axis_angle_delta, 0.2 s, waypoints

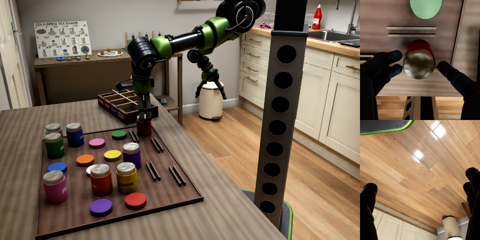R 246 -268 771, -2 -16 -99, 100 -1 -2, 126, tips 0 -75 146, 12 74 147, -12 74 147. L 312 383 896, -1 1 -100, 58 -82 -2, 53, tips 0 35 145, 12 -34 146, -12 -34 147. Base. Camera -155 1281 1308, 32 -86 -39, -94 -35 0

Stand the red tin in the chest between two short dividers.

right position: 0.0 0.0 0.0; index: 0.0 0.0 0.0; middle: 0.0 0.0 0.0
left position: 0.0 0.0 0.0; gripper: 4.1; thumb: 0.0 -0.7 0.0; index: 0.0 0.7 0.0; middle: 0.0 0.7 0.0
base: 0.0 0.0 0.0
